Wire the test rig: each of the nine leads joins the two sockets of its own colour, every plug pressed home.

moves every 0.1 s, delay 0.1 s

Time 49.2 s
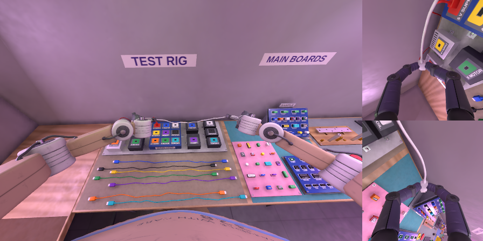C549 R586627370530559575539421547008t500490644i500515646e612581275 L437627365454555570527583452009t500512645i500487646e410579286 E500548

R494478545519505508500 L502479543517494491500t500462473i500553453
R494478543518504508500e477491523 L502480542516494492500
R492479540517504509500e473494521 L506481538516494490500
R490482533515504510500e470499517 L513483531515494488500
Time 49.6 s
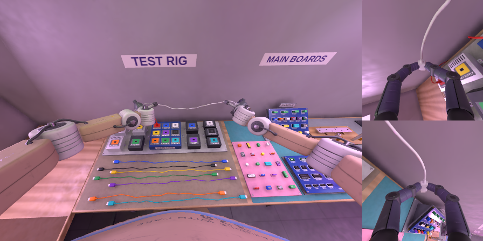C549 R584618390529542586552418523008t500490644i500515646e603578284 L439618385453543577543588478009t500512645i500487646e420572293 E500548

R486488518511504512500e476503510 L523488516512495484500
R482492506507504514500e482504505 L533492503509496479500
R481496497504504515500t500533477i500450459e487506501 L540496494507497477500
R479497493503503516500t500529482i500454467e490508499 L543498491507497476500t500465476i500551457
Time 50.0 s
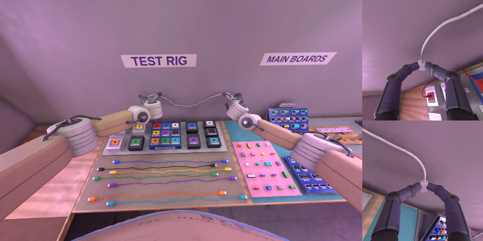C549 R577615395527538588569428510008t500490644i500515646e596579286 L452615389460544581567574494009t500512645i500487646e429573294 E500548

R479498492503503517500t500524487i500460475e491509498 L544500490507497475500i500551456
R479500492503503517500t500518491i500467482e491509497 L543501489506497475500t500468479i500548462
R477503490503503518500t500516493i500471485 L539503488506498477500t500464475i500551456
R475507486505502520500t500517492 L535507487505499478500t500463473i500553453
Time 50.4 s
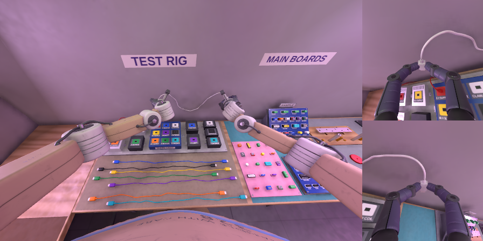C549 R569616392521541589584446505009t500489645i500515646e594582284 L469616386472548583588548502009t500512645i500487646e435575292 E500548

R474512484507501522500 L531511485505500480500
R472515482508500524500t500520490i500469483 L528515484505500481500t500466477i500550459e508512491
R472515483508500523500t500524487i500463478 L527516485505501482500t500467478e507511492
R475514485507500520500t500527483i500459472 L524513487504501484500t500471483i500545468e510512490
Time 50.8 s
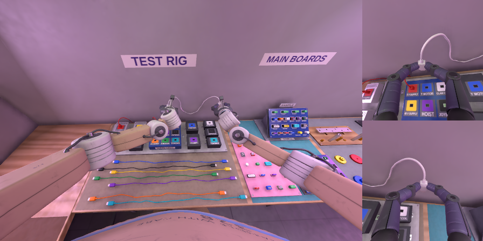C549 R556623385508537593598482499009t500489645i500515646e590592277 L485623380488548587599516505009t500511645i500486646e440582288 E500548

R480510488505500514500t500527484i500459473 L518510490502501488500t500477488i500538476e512511489
R487505492504500509500t500521488i500466480 L512505493502500493500t500482492i500531483e511507492
R493502496t500517492i500471485 L505501496501500497500t500482492
hold
